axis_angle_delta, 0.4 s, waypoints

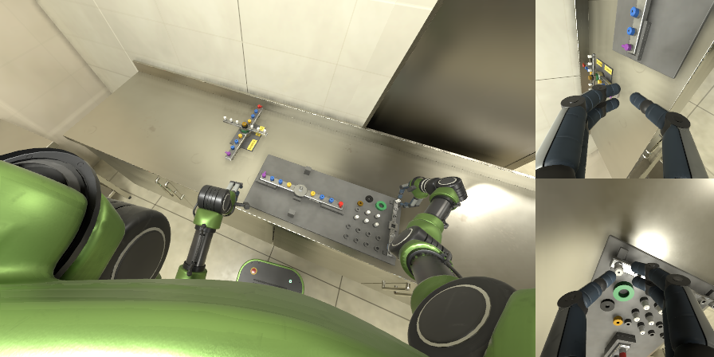R 589 -518 81, -7 0 -100, -92 -38 7, 21, tips 0 -21 147, 12 17 147, -12 17 147. L 395 218 212, 76 0 -64, -64 0 -76, 13, tips 0 16 145, 12 -14 146, -12 -14 146. Base. Camera 96 13 941, 46 12 -88, 24 -97 0

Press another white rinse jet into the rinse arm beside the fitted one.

right position: 0.3 0.3 0.4; rotation: -0.62 0.78 0.03 0.2; gripper: 1.8; thumb: 0.0 0.2 -0.1; index: 0.0 0.0 0.0; middle: 0.0 0.0 0.0
left position: -0.1 0.1 0.0; rotation: -0.89 -0.44 -0.06 0.1; gripper: 1.3; thumb: 0.0 0.0 0.0; index: 0.0 0.0 0.0; middle: 0.0 0.0 0.0
base: 0.0 0.0 0.0
